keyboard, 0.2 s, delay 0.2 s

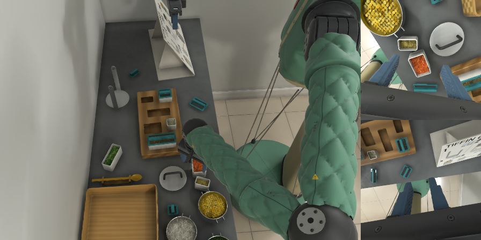R -29 816 1086, 0 100 0, -14 0 99, 30. L 45 1046 568, 1 100 0, -86 0 52, 76. Base. Camera 2017, 0 81 59, 100 1 0

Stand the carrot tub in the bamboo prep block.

L> d7 f18 w15 q8
